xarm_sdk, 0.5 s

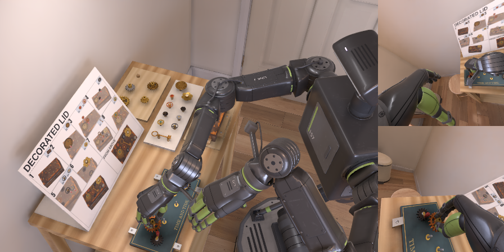R 614 105 55, 6 4 -100, 95 31 7, 5, tips 14 35 124, 24 55 126, 6 55 125, -10 42 56, -22 42 51. L 459 229 326, 0 0 -100, -100 -8 0, 96, tips 15 12 123, 21 -106 124, 4 -106 125, -13 -107 122, -28 -104 102. Base. Camera 594 633 1148, -10 -62 -78, -99 15 1
right.set_servo_cartesian([613.5, 104.5, 54.5, 175.8, -0.9, 107.9])
right.set_gripper_position(45)
right.move_thumb(14.3, 35.3, 124.1)
right.move_index(23.8, 55.2, 125.8)
right.move_middle(6.0, 55.5, 125.1)
right.move_ring(-10.4, 42.5, 55.9)
right.move_little(-21.9, 41.8, 51.0)
left.set_servo_cartesian([459.3, 229.2, 325.5, 179.9, 0.0, -85.5])
left.set_gripper_position(850)
left.move_thumb(15.1, 12.0, 123.1)
left.move_index(21.1, -105.7, 124.2)
left.move_middle(4.0, -106.2, 125.3)
left.move_ring(-12.6, -106.9, 121.5)
left.move_little(-28.2, -104.4, 102.2)
base.move(0.0, 0.0, 0.0)

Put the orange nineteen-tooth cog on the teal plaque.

right.set_servo_cartesian([613.2, 104.3, 41.2, 175.8, -0.9, 107.9])
right.set_gripper_position(0)
right.move_thumb(17.0, 48.4, 120.0)
right.move_index(21.9, 46.7, 122.8)
right.move_middle(6.1, 48.4, 121.4)
right.move_ring(-10.6, 42.1, 55.9)
right.move_little(-21.4, 41.3, 51.5)
left.set_servo_cartesian([459.2, 229.1, 325.5, 179.9, 0.1, -85.5])
